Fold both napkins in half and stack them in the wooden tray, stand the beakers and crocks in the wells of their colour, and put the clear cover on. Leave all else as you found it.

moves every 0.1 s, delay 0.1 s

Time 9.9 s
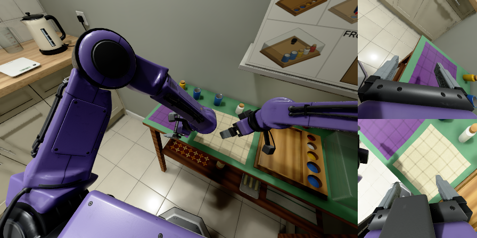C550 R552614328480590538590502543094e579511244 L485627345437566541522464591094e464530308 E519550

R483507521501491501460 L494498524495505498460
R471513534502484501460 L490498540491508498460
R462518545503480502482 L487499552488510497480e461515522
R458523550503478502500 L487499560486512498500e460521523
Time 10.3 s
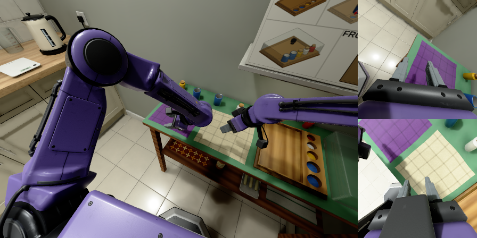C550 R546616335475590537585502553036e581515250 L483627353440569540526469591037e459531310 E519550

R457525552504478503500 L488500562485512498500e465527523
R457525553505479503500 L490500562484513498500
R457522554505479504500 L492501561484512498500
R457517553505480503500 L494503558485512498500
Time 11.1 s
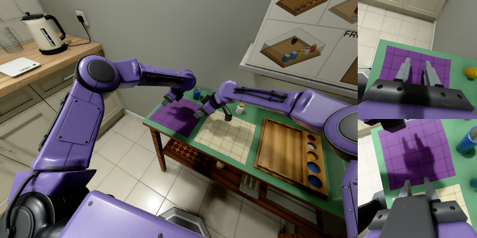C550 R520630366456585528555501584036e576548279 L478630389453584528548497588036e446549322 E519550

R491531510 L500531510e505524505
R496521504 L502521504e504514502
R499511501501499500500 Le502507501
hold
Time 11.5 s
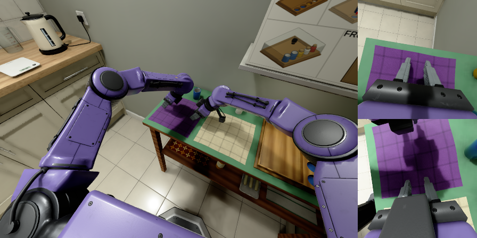C550 R517639370454585527551501586036e572559283 L478639392454585527551500586036e448558324 E519550

hold
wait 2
R500501500 L500501499
R500503499 L501503499
R500505499 L501505499
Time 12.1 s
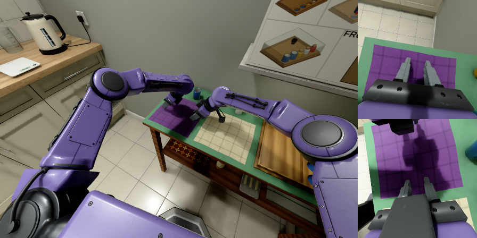C550 R517639370454585527550500586036e572560283 L478639393454585527551500586036e448558324 E519550

R501507498 L501506499
R501507498 L501506499
R501506499 L501505499
R500505500 L501505499
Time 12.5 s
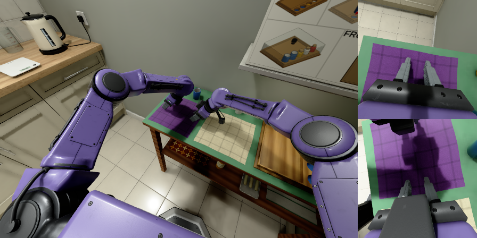C550 R517641370454585527550500586036e572561284 L478641392454585527551500586036e449559324 E519550

R500504500 L500505500
R500505500 L500505500
R500505500 L500505500
R500505500 L500505500
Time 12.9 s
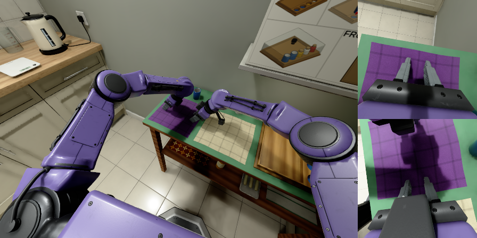C550 R517643370454585527550500586036e572562284 L479643392454585527551500586036e449560325 E519550

R500500500 L500500500
hold
L500500500
hold
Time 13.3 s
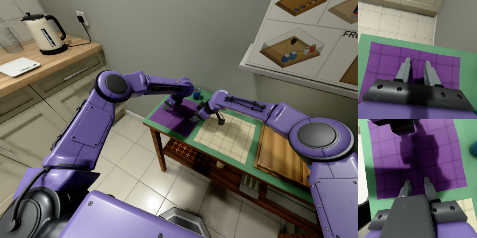C550 R517643370454585527550500586036e572562284 L479643392454585527551500586036e449560325 E519550

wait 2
R500502500 L500502500
R500504500500500500490 L500504500500500499490
R500505500500500500490 L500505500500500499490
R500505500500500500490 L500505500500500500490
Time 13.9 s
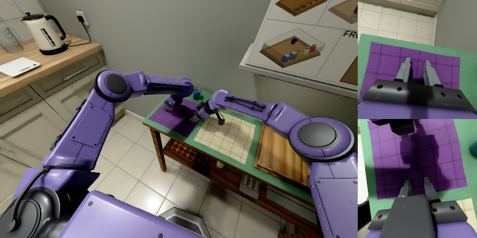C550 R517643370454585527550500586027e572563284 L479643392454585527551500586027e449560325 E519550

R500505500500500500490 L500505501500500500490
R500505501500500500491 L501505501500500500491
R501505502500500500491
R501505502500500499495 L500505501500500500497
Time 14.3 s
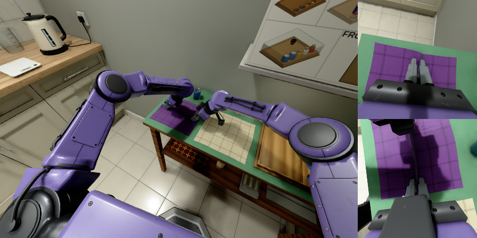C550 R517643370454584527551500586011e572563285 L479643393454585527551499586009e450560326 E519550

hold
hold
R500504501 L500504501
R501503501499500500500 L500503501
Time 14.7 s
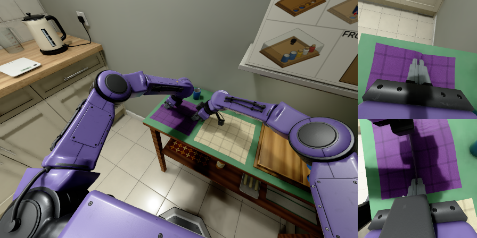C550 R517643370454584528551499586003e572563285 L479643393454584528551499586004e450560326 E519550

hold
R501502501 L500502501
hold
hold
R500489500 L500489500
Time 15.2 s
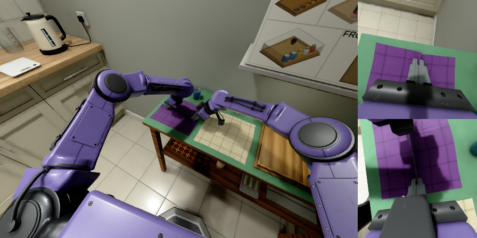C550 R517643370454584527551500586003e572562284 L479643392454585528551499586004e449560325 E519550

R499474498 L499474498499500500500
R497455491499500500495 L496456491499500500495
R494443481 L493443481498500500500e478462491
R489441468498500501500 L489441468498500501500e471457487
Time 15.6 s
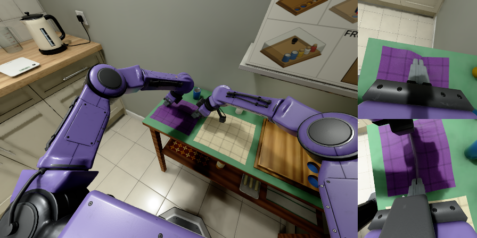C550 R517635368454585526551501586002e572557282 L478635390454585527551500586002e447555323 E519550

R486446457497500502500 L485445458497500502500e467456483
R482455447496500503500 L481455448496499503500e466457479
R480464440495499503500 L479463441495499503500e466461477
R478472435495499503500 L477472435494499503500e466465475
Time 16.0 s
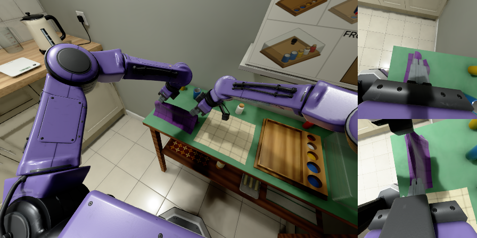C550 R512618355452584525551504586002e576541275 L473618378453585525551503586002e438542319 E519550

R477479432494499503500 L476479432494499503500e467469474
R476485430494500503500 L475486430494499504500e469473474
R476491429494500503500 L475490429494499504500e471476474
R475495429494500503500 L475495429494500504500e473479474
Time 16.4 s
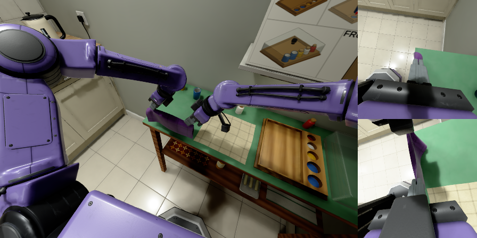C550 R505611334450584520551510586002e579528266 L466611357451585520551509586002e427531311 E519550

R476498429494499503500 L475498429494500504500e475482475
R476501431494499503500 L476501431494500504500e478486477
R478503435495499503500 L477503436494499503500
R482504446496500502500 L481504446495499503500
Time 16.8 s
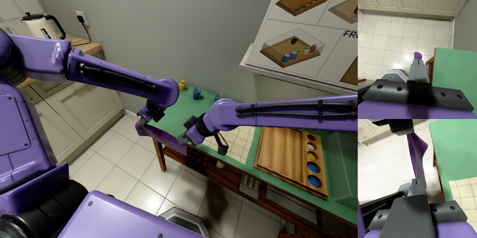C550 R498610314447583516550516585002e579520257 L459610337448584516551515585002e418525303 E519550

R486504457496500502500 L485504457496499502500
R492503473 L490503472
R496502486
hold
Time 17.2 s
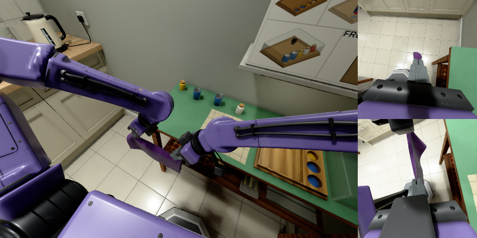C550 R493611299445583512550520584002e578516253 L454611322446583512550519585002e414522298 E519550

hold
hold
hold
B501500498
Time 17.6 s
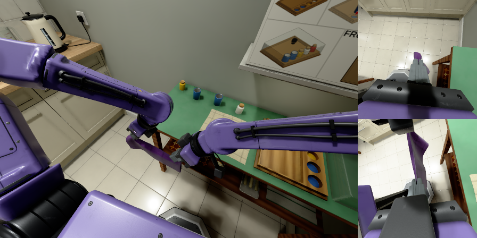C550 R493611298445583512550521584002e578516253 L453612321446583512549520585002e413522297 E519550

B503500490
B506500477
B509500464
L502500501 B512499453
